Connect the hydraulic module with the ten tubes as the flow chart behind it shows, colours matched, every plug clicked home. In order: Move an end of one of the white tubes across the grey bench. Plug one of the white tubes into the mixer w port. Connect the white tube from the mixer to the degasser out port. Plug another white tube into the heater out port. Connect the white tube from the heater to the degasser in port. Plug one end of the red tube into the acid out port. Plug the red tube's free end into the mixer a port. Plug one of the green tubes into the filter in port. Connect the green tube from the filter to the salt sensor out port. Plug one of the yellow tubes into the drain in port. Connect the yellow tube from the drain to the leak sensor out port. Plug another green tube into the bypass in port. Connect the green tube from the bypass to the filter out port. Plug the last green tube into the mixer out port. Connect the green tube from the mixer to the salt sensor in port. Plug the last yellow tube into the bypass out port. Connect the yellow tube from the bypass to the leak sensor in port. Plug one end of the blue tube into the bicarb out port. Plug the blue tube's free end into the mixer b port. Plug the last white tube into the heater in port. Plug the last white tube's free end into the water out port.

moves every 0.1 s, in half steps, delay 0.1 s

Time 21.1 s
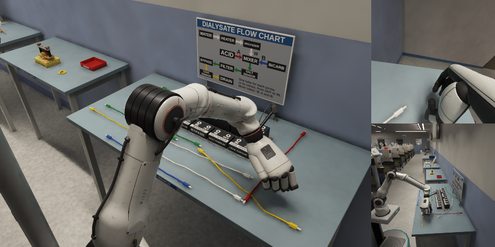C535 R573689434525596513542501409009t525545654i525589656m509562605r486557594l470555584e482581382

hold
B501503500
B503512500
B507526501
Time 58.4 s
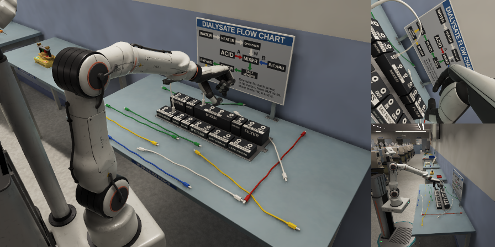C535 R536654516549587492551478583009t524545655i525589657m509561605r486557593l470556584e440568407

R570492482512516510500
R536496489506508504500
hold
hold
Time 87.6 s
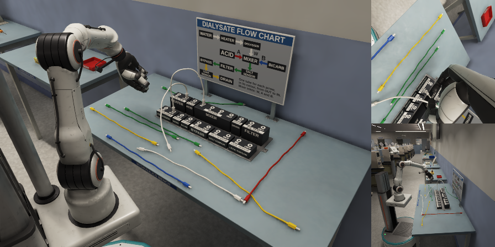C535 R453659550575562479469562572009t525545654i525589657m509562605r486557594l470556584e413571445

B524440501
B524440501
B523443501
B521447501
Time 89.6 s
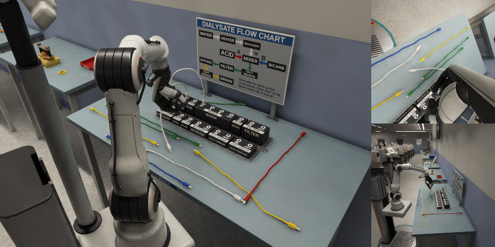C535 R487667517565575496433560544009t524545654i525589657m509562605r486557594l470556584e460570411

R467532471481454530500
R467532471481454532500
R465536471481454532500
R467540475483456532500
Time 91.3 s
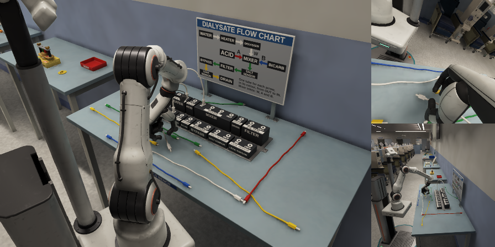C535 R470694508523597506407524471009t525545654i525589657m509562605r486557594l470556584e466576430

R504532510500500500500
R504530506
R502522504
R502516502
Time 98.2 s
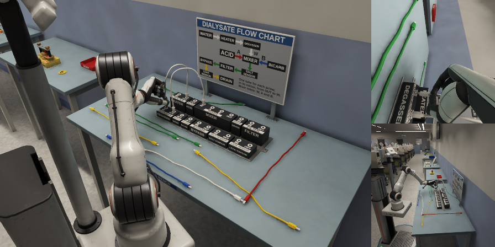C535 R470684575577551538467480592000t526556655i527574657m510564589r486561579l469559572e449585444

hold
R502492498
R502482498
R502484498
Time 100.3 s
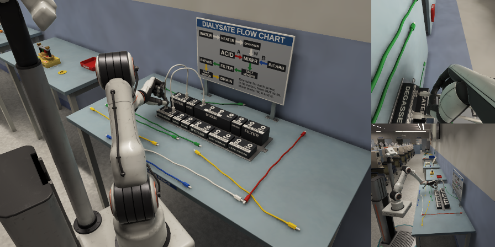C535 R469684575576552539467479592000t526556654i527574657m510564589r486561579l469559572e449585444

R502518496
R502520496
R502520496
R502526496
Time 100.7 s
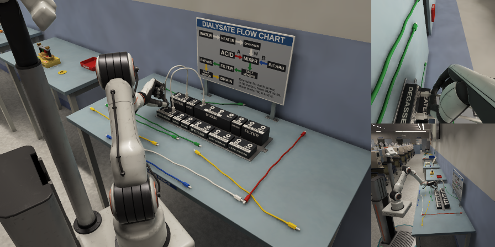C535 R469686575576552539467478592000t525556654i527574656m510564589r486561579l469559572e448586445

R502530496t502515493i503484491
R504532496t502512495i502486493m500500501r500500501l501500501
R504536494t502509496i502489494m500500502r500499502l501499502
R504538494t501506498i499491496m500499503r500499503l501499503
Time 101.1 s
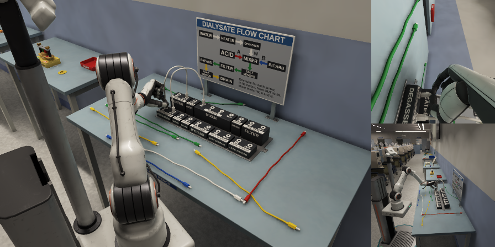C535 R469687576576552540468477592000t523558653i531574656m510564589r486561580l469559572e448587446

Ri497492496m500499504r500499503l501499503
Ri501491496m500499504r500499503l501499503
Rt506507498
Rt506508498i502490495
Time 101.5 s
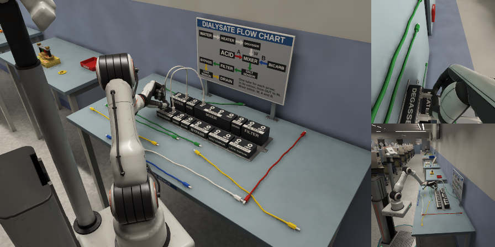C535 R469689575576552540467477592000t519557652i527575656m510562594r486559584l470558576e448587446

R506508496i501489495
R506492496t506509497
R506490496i502488494
Rt506507498i502491496
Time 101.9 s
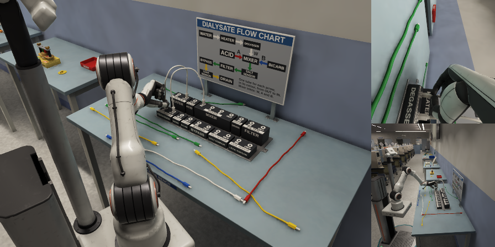C535 R469688575576552539467479592000t519557653i526574657m510562595r486559584l470557577e448587445

Rt506504499i501494497
Rt506502500i501496498m499500502r500499502l500500502
R502498498m499500504r500499503l500499503
R502512498
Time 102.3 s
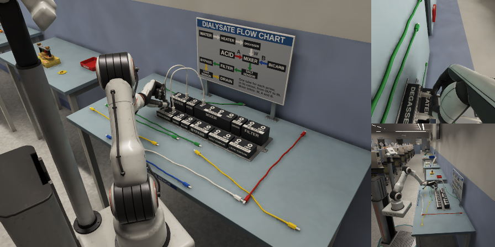C535 R469688575576552539467479592000t520556653i527574657m509562596r486559586l469557578e448586445

R502528498m500500503r500500502
R502530498l501500501
R504524496t506503500i501494498
R504510496t506504499i501493497l501500500
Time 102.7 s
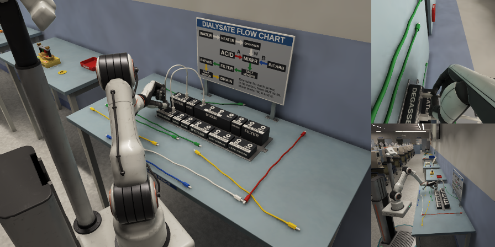C535 R469689575576552540468478592000t519557653i527575657m509562599r486558588l470556580e448587447

R504496496m500500499r499500499
R504496496t506505499l500500499
R504498496t506506498i501492496m500500498
Rt506504499i501494497m500500499r500500499
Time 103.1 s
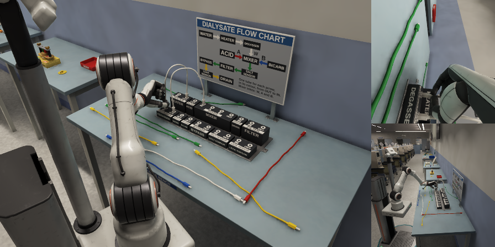C535 R469688575576552539467479592000t520556653i527574657m509562598r485558587l469556579e448587446

Rt505503500i500495498
R504502498m500500501r500500501
R504518498m500500502l501500501
R504538496
R504538496t506504499i501494497m500500501
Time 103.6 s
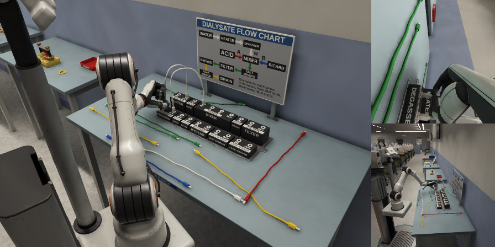C535 R469689575576551539467478592000t519556653i526575657m509562599r486558588l470556580e448587446

R504532496
R506512496t508504500i502492496m500500499r500500499l500500499
R506494496t508505500
R506490496i502491496m500500498r500500498
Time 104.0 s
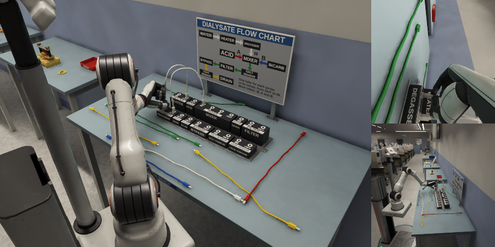C535 R469689575576552539467478592000t518557652i527575657m509562599r486558588l469556580e448587447

Rt507506499i501491495l501501499
Ri501491495
Rt507507497i501490494m500501499r500501499l501501499
R502500496t507508497m500501499r500501499l500500499
R502518496i502489494m500500498r500501498
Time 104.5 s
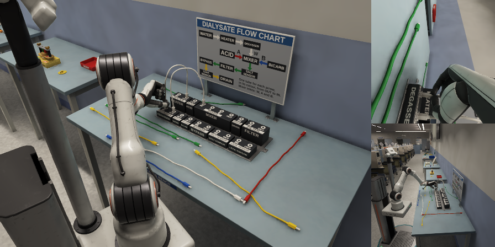C535 R469688575576552539467479592000t519557653i527574657m509562597r486559586l470557578e448587446

R502542498t507509497l500500499
R502544496i503488493l501501499
Rt507510497m500501499r500500499l501501499
R506520494496500498500t509510497i501487492m500501499r500500499l501500499
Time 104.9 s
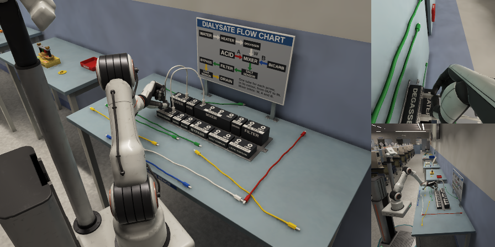C535 R469689575576551540468477592000t517558652i528575657m509562595r486559585l469557577e448588447

R506498494t508507498i498489494
R506490494t508504500i499492496
Rt509505500i502492496m500500501r500500501l500500501
R504494496t508506499i502491495
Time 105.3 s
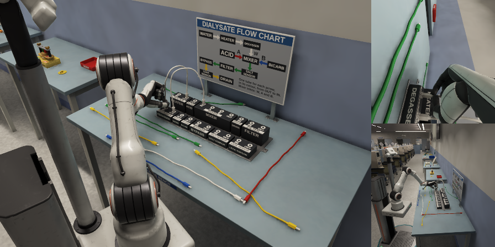C535 R469689575576552539467479592000t517558652i526575657m509563594r486559584l470558576e448587446

hold
Rt507507498i502490494
Rt507504498i501493495m500499502r500499501l501499501
Rt506496501i500503498m500499506r500499503l501498503
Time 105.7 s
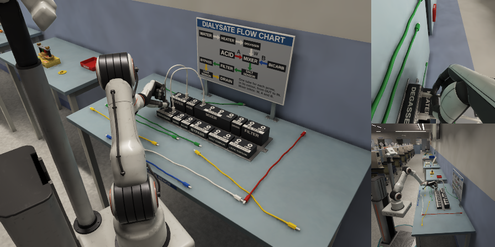C535 R469688575576551539467479592000t519558653i528575658m509563595r486559585l469558577e448587446

Rt505489502i497511499m499500508r499501505l501498505
Rt505488502i498513500m499500508r499501505l501498504
Rt503489502i498511500m500499504r500500503l500500503
Rt501496500i499505500m500500502r500500502l500500503
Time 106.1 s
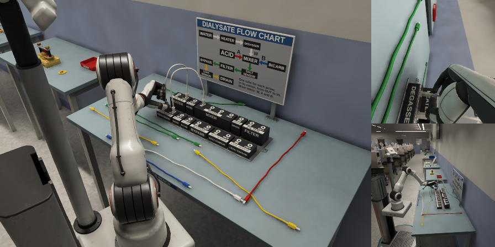C535 R469688575576551539468479592006t524547654i526586657m509562604r486559590l470555582e448587446

Rt500499500m500500501r500499502l500500503
Ri500499500l501500503
Rr500499501l501500501
Rt500501500r500499501
Rr500499501l500501499
hold
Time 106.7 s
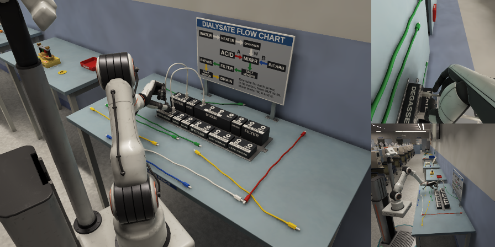C535 R469688575576551539467479592009t525545654i525589657m509562605r486557593l470555585e448587446

hold
R492496494
R480492487
R464484481
R451478473
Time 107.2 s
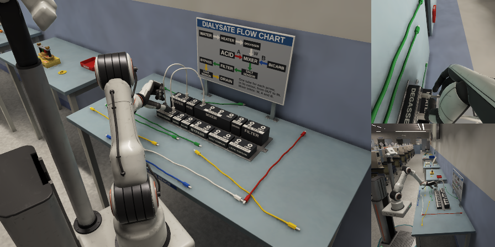C535 R466687573576551539467479592009t525545654i525589657m509562605r486557594l470556585e447586445

R469472457504506504500
R500470438510514510500
R528470417514524518500
R543470401513530522500
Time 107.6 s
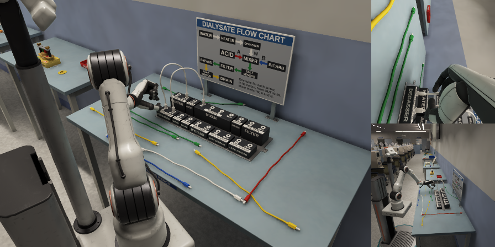C535 R462682562576554537475472593009t525545654i525589657m509562605r486557594l470556585e445582438

R565472404513532522500
R594476418513532522500
R616482437511532522500
R623484449509532520500
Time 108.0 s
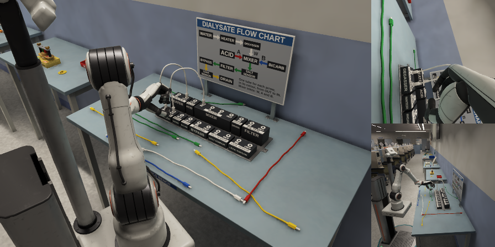C535 R478677543572563527501460592009t525545654i525589657m509562605r486557594l470556585e450574424

R625486453509532520500
R627486455511530520500
R627484453513530520500
R625484453513530520500
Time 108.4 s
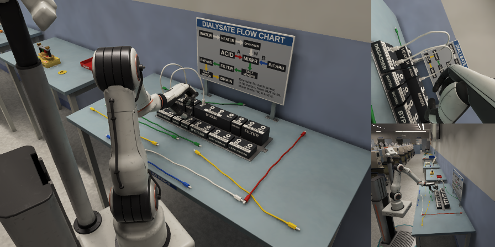C535 R504675533566573518527455585009t525545654i525589657m509562605r486557594l470556585e457571415

R625484451513532520500
R627484449513534520500
R623486449515532520500
R623486449515532520500
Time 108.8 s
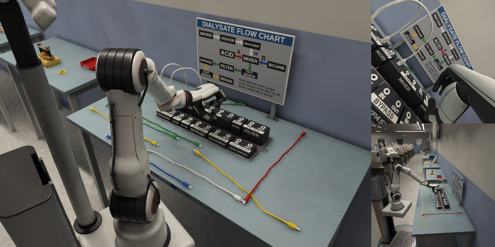C535 R530672522556582511553454571009t525545654i525589657m509562605r486557594l470556585e462570409

R607488457514528516500
R583492466510524512500
R551496479506516506500
R518498490
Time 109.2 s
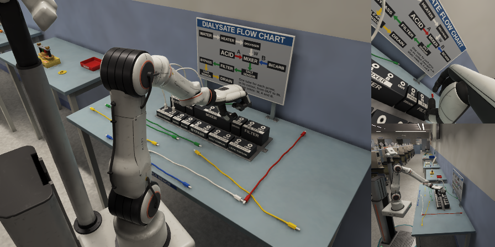C535 R550671514547588509571456556009t525545654i525589657m509562605r486557594l470556585e465569408

hold
hold
hold
B499505500
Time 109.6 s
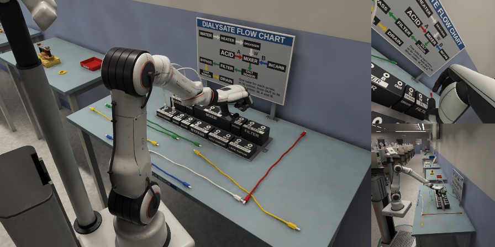C535 R551671514547588509571456555009t525545654i525589657m509562605r486557594l470556585e466570408

B495516500
B491531500
B488543499
B486551499
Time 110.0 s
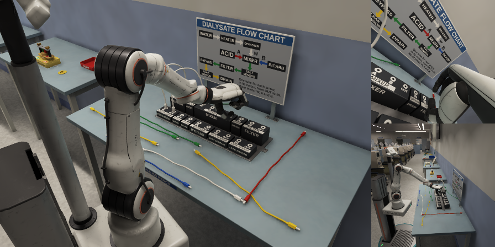C535 R544671519547588509571456555009t525545654i525589657m509562605r486557594l470556585e460570412

B484556499
B483557499
B485553499
R502498496 B487546500
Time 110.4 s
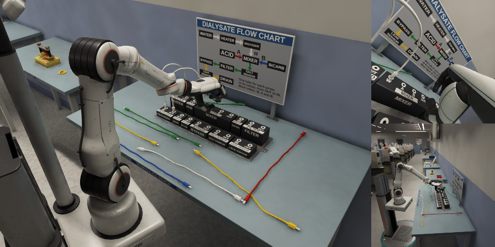C535 R525671535548587509571456554009t525545654i525589657m509562605r486557594l470556585e442570428

B490535500
B493522500
hold
hold
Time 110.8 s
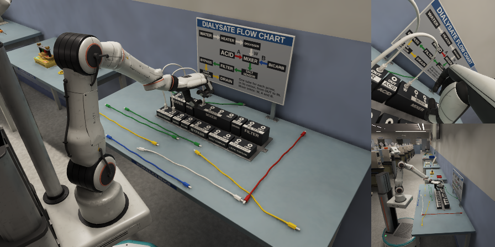C535 R514671544548587508571456554009t525545654i525589657m509562605r486557594l470556585e429570438

hold
hold
hold
hold
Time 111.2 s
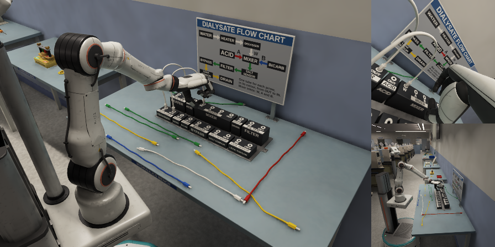C535 R515671544548588509571456554009t525545654i525589657m509562605r486557594l470556585e429570438

hold
R524500489504506504500
R553502477508514510500
R585504466512524516500
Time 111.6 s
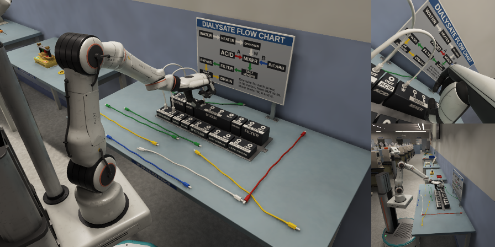C535 R518671542546588509574456551009t525545654i525589657m509562605r486557594l470556585e429570439

R607504459514530518500
R617508457516532518500
R619510459518532518500
R619510461518532518500
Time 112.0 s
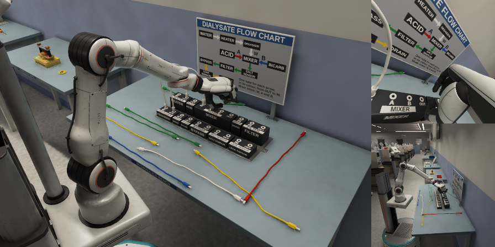C535 R540673534534593510589464529009t525545654i525589657m509562605r486557594l470556585e436571442

R619512463518532516500
R619516463518532514500
R617518465516532514500
R617518465516532512500
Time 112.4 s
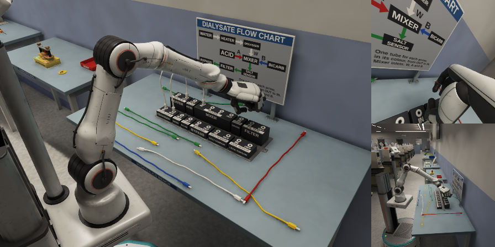C535 R566677527523596515597476503009t525545654i525589657m509562605r486557594l470556585e449576449

R617518467518532512500
R615522467518532512500
R617526465518530512500
R615532467516530512500
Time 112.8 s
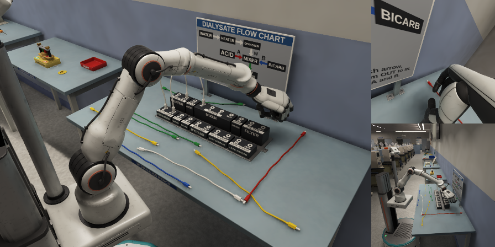C535 R591682521516596523597489478009t525545654i525589657m509562605r486557594l470556585e466586454

R609534469516530512500
R593542474514526510500
R570546482512518506500
R540542489506512502500
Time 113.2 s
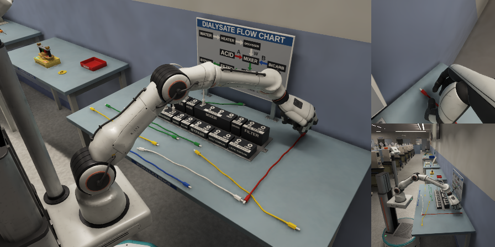C535 R613691515511595531591503459009t525545654i525589657m509562605r486557594l470556585e483603457

R516534494
R502518500
R498506500500500498500
hold
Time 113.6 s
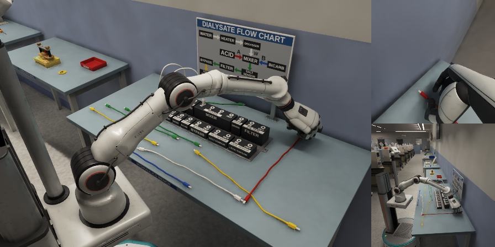C535 R617697514512594532590504456009t525545654i525589657m509562605r486557594l470556585e489611458

R498498500
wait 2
R496498500
R496496500
hold
